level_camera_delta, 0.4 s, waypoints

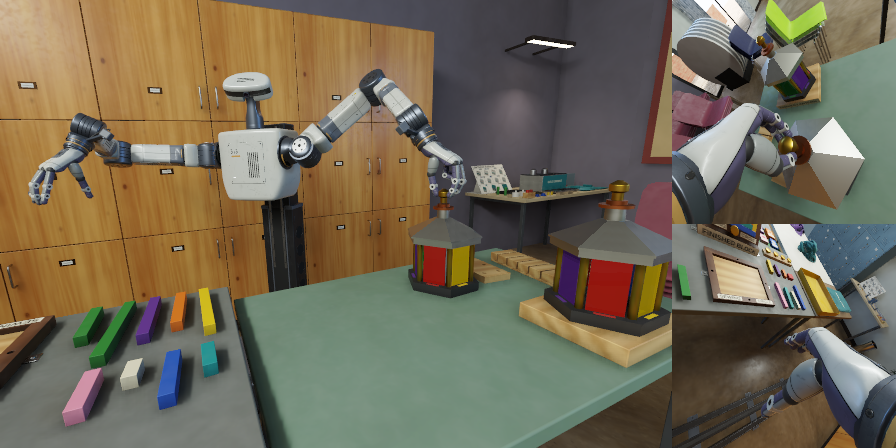R -765 85 890, 0 100 0, -35 0 -94, 96, tips 15 -12 123, 21 106 124, 4 106 125, -13 107 122, -28 104 102. L 290 105 857, -1 100 0, -80 -1 60, 22, tips 16 -28 124, 24 -64 125, 6 -64 125, -10 -40 58, -21 -40 52. Base. Camera 368, -1 21 98, 100 4 0

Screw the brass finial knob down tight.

R500500500 L501499500499577499485t500481494i498511497m500509496r500498498l500499499 B500500500
